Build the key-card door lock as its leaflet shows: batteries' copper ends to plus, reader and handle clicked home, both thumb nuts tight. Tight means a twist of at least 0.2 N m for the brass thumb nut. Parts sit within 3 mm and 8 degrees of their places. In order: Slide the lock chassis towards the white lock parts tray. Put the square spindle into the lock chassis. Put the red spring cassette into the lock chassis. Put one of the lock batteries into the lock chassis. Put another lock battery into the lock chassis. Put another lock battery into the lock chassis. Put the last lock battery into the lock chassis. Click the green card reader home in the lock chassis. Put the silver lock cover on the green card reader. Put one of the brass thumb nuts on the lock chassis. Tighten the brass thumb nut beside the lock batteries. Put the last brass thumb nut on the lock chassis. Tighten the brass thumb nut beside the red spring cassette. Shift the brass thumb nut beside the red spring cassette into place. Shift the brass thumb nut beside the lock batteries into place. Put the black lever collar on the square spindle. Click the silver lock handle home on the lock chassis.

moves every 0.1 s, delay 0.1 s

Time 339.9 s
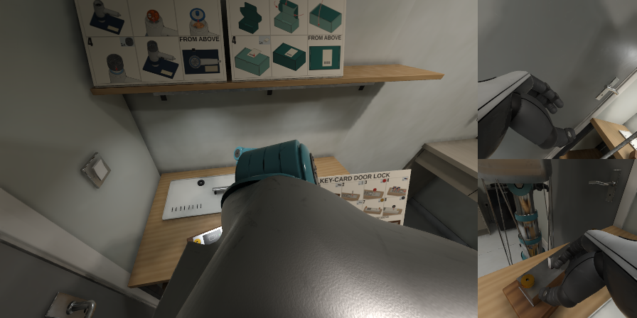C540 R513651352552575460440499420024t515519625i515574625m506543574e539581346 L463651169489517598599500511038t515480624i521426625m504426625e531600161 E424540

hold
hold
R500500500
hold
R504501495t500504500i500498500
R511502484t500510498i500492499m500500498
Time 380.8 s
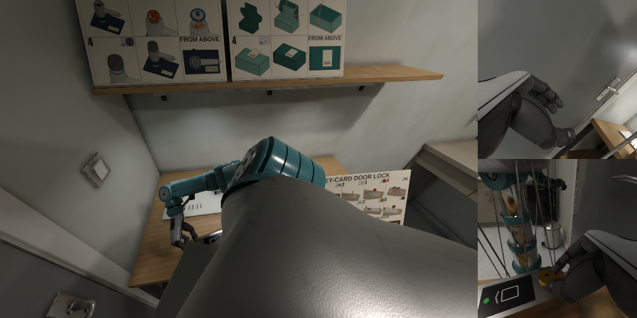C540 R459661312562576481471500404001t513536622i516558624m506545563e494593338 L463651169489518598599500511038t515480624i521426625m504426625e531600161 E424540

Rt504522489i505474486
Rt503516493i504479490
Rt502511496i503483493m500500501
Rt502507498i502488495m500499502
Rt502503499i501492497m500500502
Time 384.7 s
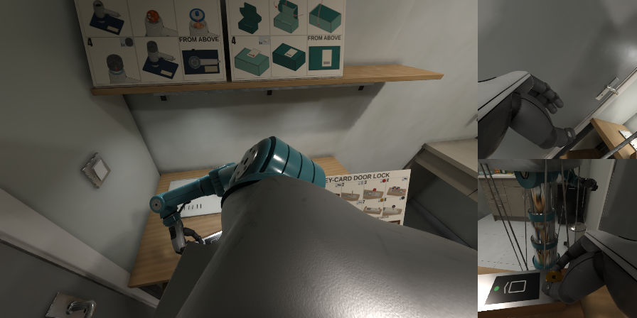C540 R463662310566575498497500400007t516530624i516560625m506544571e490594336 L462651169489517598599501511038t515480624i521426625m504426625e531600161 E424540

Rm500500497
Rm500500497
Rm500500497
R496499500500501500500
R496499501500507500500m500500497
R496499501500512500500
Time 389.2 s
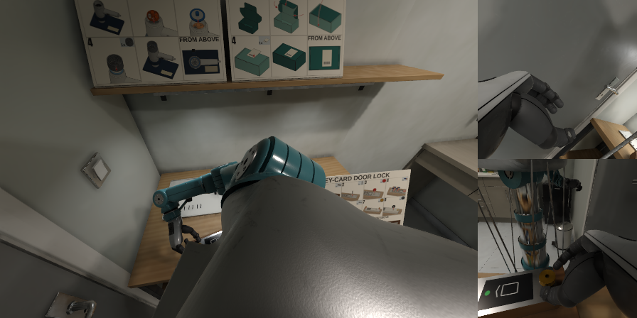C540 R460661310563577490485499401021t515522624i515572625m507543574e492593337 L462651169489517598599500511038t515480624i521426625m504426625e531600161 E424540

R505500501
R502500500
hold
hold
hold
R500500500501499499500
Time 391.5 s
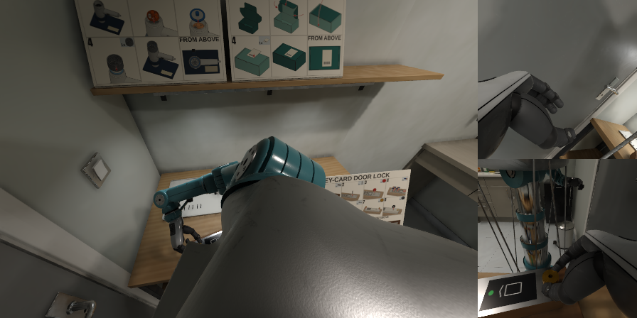C540 R461661310564576491486500401010t515528624i515562625m507544572e493593337 L462651169489517598599500511038t515480624i521426625m504426625e531600161 E424540

Rt503531488i505471487m500500497
Rt504534486i506468484m500500497
R501499500500499500500t504536484i506466482m500500497
Rm500500497
R501500500500501500500m500500497
R501500501500506500500m500500497
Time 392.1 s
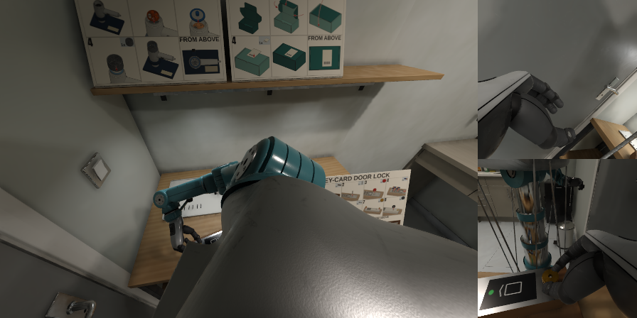C540 R461661311564577491486500401009t515529624i515562625m507544567e493593337 L462651169489517598599500511038t515480624i521426625m504426625e531600161 E424540

R501500501500510500500
R501500501500508500500m500500497
hold
hold
R500500501500506500500m500501499
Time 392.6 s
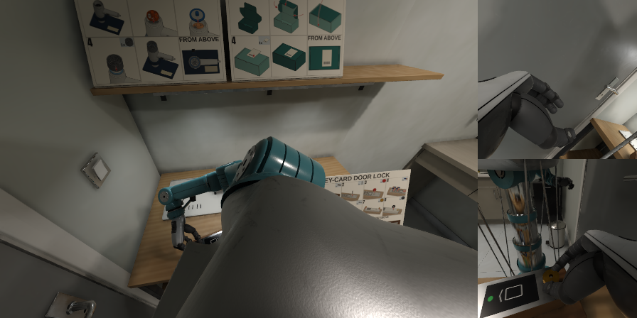C540 R461661311563576485476501403008t514529624i516562625m507544563e496593338 L462651169489517598599500511038t515480624i521426625m504426625e531600161 E424540

R500500501500511500500
R500500501
R500500500499503500500
R500500500t507532487i506468484
Rt506526490i504474488
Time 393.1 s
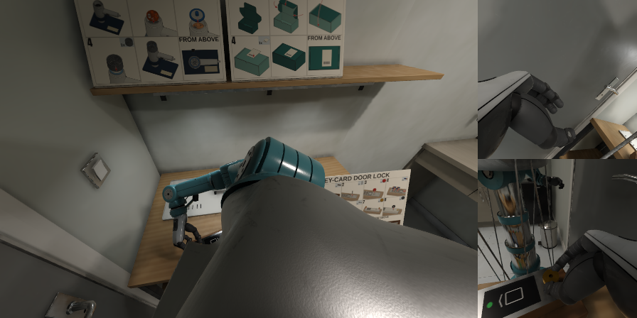C540 R461661311561576479466500406009t513530623i516562625m507545562e499593340 L462651169489517598599500511038t515480624i521426625m504426625e531600161 E424540

Rt506525491i504475489
Rt505518495i502482493m500501499
Ri501480492
Rt502510498i500490497
Rt500501500i501500500m500499501
Rt500500499i501501500m500499501
Rt500499500i501501500
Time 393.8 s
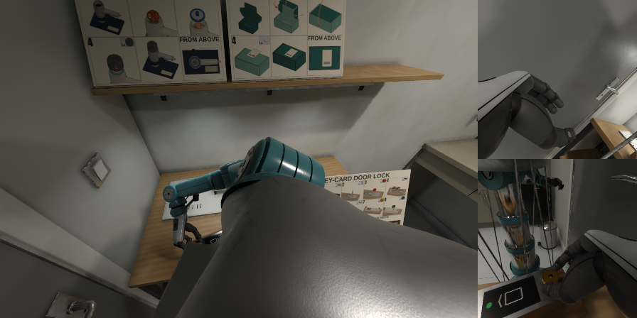C540 R461661311561576478466500406012t514527624i517564625m507545562e499593340 L462651169489517598599500511038t515480624i521426625m504426625e531600161 E424540

Rt500498500i501501500
Rt500498500i501502500
Rt501495500i500506500m500499504
Rt501495500i498505500m500498507
Rt501497500m499499509
Ri498501500
Rt500501500m499501505
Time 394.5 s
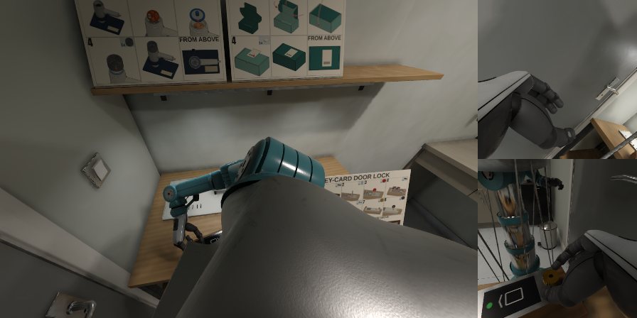C540 R461661311561576478466500406019t515522624i516570625m506543571e499593340 L462651169489517598599500511038t515480624i521426625m504426625e531600161 E424540

Rm500500502
Rm500500502
Ri499500500
hold
R500500500500501500500
R500501500499503498500
R500501501498506495500
R499501501497509493500
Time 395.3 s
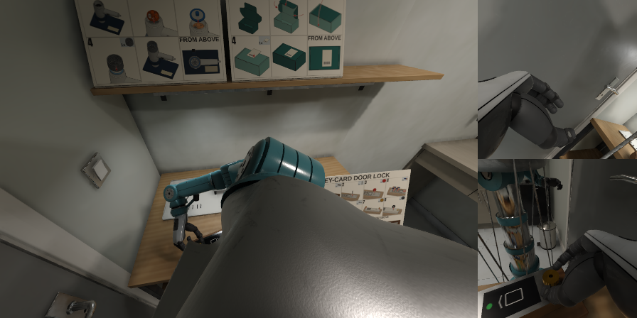C540 R461661311562574474462500407019t515523624i515570625m506543574e499594339 L462651169489517598599500511038t515480624i521426625m504426625e531600161 E424540

R499501502497510492500
R500502502496511492500
R500502502496511492500
R500502502495511492500
R500502502495511493500
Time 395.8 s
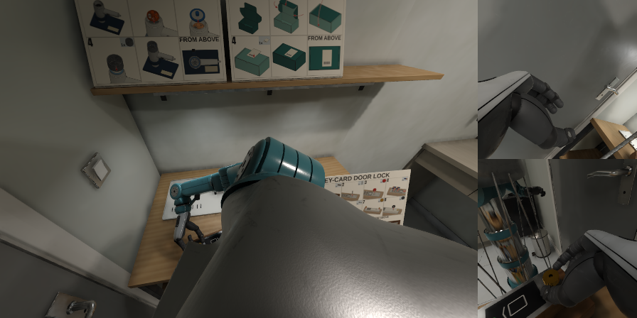C540 R461662311566563459447501415019t515523624i515570625m506543574e497595337 L462651169489517598599500511038t515480624i521426625m504426625e531600161 E424540

R500502502495511493500
R501502502495510493500t500500501
R501501501495509494500
R500501501495508495500
hold
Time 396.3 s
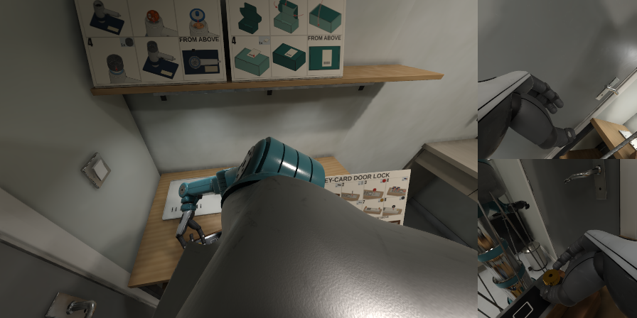C540 R462662311563551442432500427019t515523625i515570625m506543574e495597334 L462651169489517598599500511038t515480624i521426625m504426625e531600161 E424540

hold
hold
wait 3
R501501499
hold
hold
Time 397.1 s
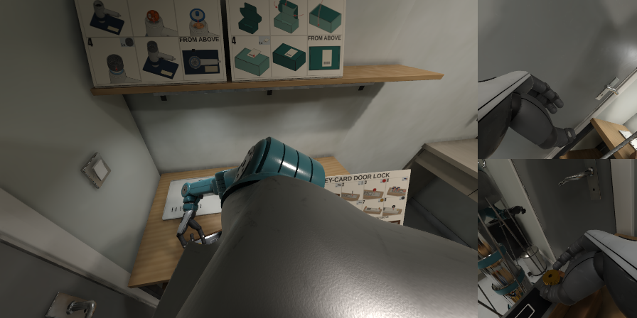C540 R462662311563549439430500428019t516523625i515570625m506543574e495597334 L462651169489517598599500511038t515480624i521426625m504426625e531600161 E424540

R500500500t499500499
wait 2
Rt499505500i500495500
Rt500504500
Ri500494500
Rt499499500i500494500
Ri500494500
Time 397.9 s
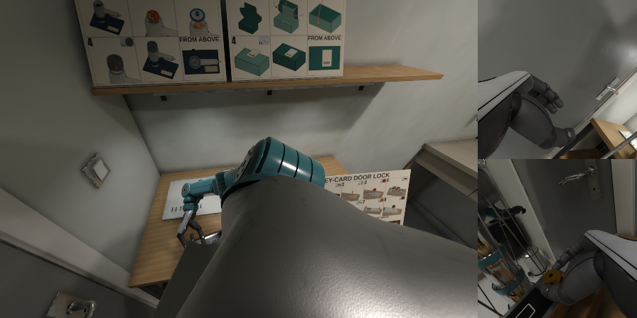C540 R462662311563549440431500428013t516526624i515565626m506543574e495597334 L462651169489517598599500511038t515480624i521426625m504426625e531600161 E424540

Rt500501500i500498499
Rt501513497i502487496m500500499
Rt502525492i504476490m500500497
Rt502528490i505473488
Rt501523493i504477491m500500497
R499500501500501500500t502526491i505474489m500500497
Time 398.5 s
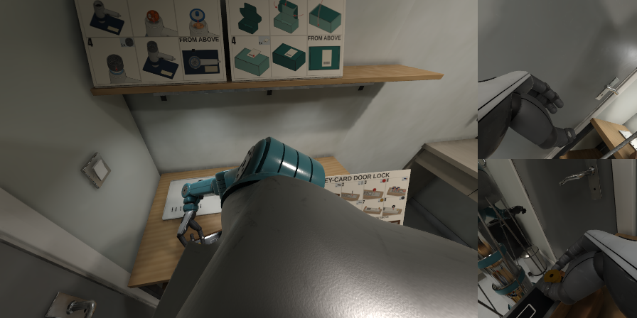C540 R462662311563549439430500428009t516528624i515562625m506543571e495597334 L462651169489517598599501511038t515480624i521426625m504426625e531600161 E424540

Rt503529489i506472487m500500497
Rt503533486i506469484m500500497
Rt503535484i507467482m500500497
Rt503536484i507465482m500500497
R498499502500501500500m500500497
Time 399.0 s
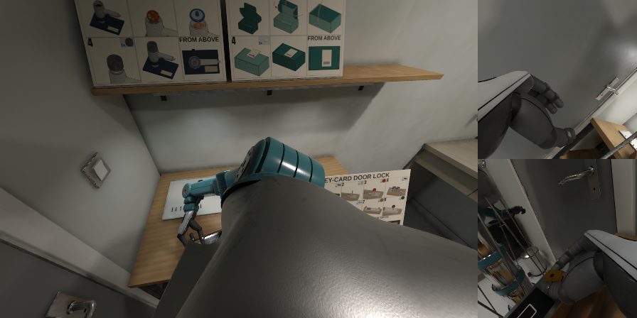C540 R462662311563549439430500429008t516529624i516561625m506544567e495597334 L462651169489517598599501511038t515480624i521426625m504426625e531600162 E424540

R499499503500506500500
R499499503500510501500m500501497
R499499503500508501500
hold
hold
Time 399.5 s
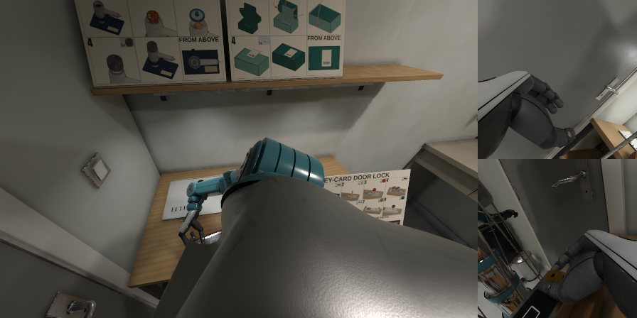C540 R462662311556549433424500435008t516530624i516560625m506545563e501598336 L462651169489517598599501511038t515480624i521426625m504426625e531600162 E424540

R498499504500507500500
R499499504500512500500
hold
R498499504500504501500
hold
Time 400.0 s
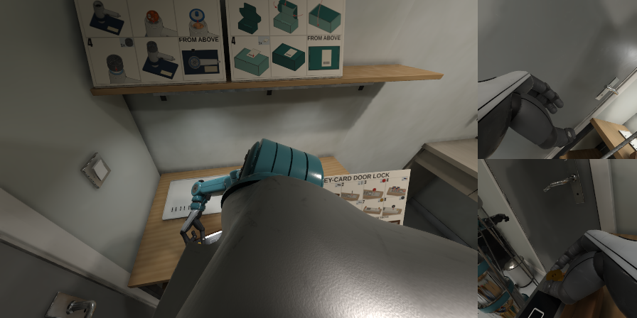C540 R462662311549549428417500444007t516531623i516560625m506545563e506598337 L462651169489517598599501511038t515480624i521426625m504426625e531600162 E424540

hold
R498499503500501500500
hold
hold
R498500503500507501500
R499499504500512501500
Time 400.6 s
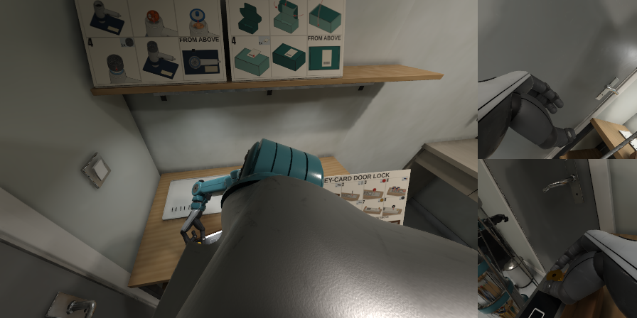C540 R462662311547548426416500446007t516530623i516560625m506545563e508598337 L462651169489517598599500511038t515480624i521426625m504426625e531600162 E424540

R499499504500510500500
hold
hold
R498499504500507501500t505534485e510496504
R499499504500512501500
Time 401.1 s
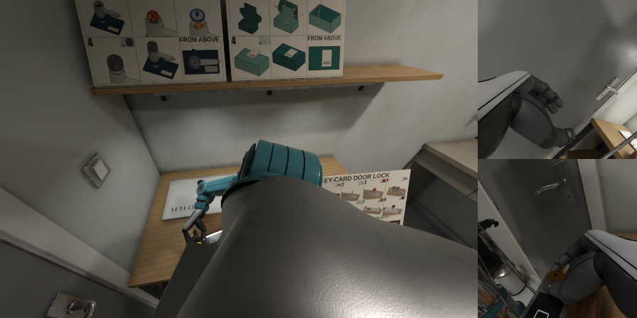C540 R463662311540548422411500455006t515531623i516560625m506545563e513597338 L462651169489517598599500511038t515480624i521426625m504426625e531600162 E424540

R499500504500510501500
hold
Rt502525488i505475486
hold
Rt502525487i505475485
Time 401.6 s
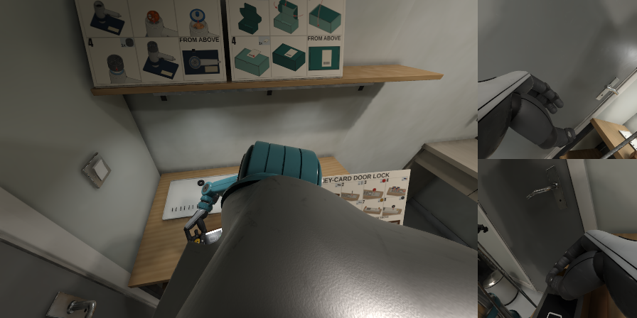C540 R462662311533548419407500462000t518541621i518549622m506545563e517597338 L462651169489517598599500511038t515480624i521426625m504426625e531600162 E424540

Rt502527486i505473484
Ri506473483
R500500501500500500500
Rt503528485i506472482
Rt503528485
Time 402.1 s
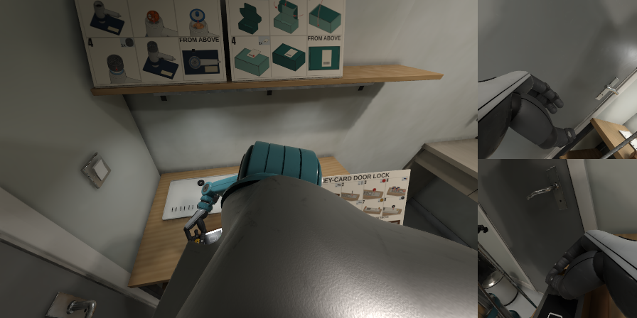C540 R462662310533548419407499462000t517541621i517549623m506545563e518597338 L462651169489517598599501511038t515480624i521426625m504426625e531600161 E424540

hold
R500500500
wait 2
Rt503527485i506473483
R500500500i506474483
Rt503526484
Rt503525484i506475483
Rt503524484
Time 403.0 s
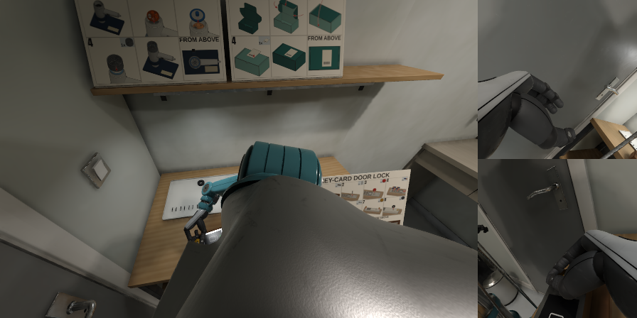C540 R463662310533548419407499462000t516541620i517549622m506545563e518596338 L462651169489517598599500511038t515480624i521426625m504426625e531600161 E424540

Rt503523485i506477484
Rt502514491i504486491m500500502
Rt500495499i501508501m500500504
Rt499480502i498525505m500499510
Rt499478503i498528506m500499507
Rt499481504m500500505
Rt499491502i499507500m500500505
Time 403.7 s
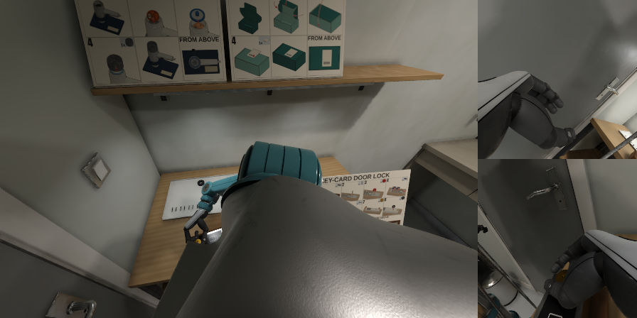C540 R462662311532549419407499463019t515524621i516573627m507543569e518596338 L462651169489517598599500511038t515480624i521426625m504426625e531600161 E424540

Rt500498501i500500499m500500506
Rt500501501i500497499m499501506
Rt500502501m499501507
Rt500502501i500498499m499502507
Rt500502500i500498499m500502507
Rt500502500i500498499m500503507
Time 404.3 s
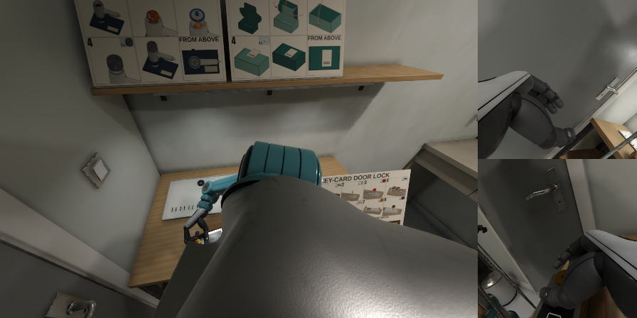C540 R462661311532549419407499463021t515521624i516572626m506542574e518596339 L462651169489517598599501511038t515480624i521426625m504426625e531600161 E424540

hold
Ri500499500
Rt500501501m499503506
R500499497t500493501i500507500m499503505
R499490500500500499500t500490501i500509500
R496480508t500491500
R491471522500501499500m500499498
R485476529502503497500m501498496
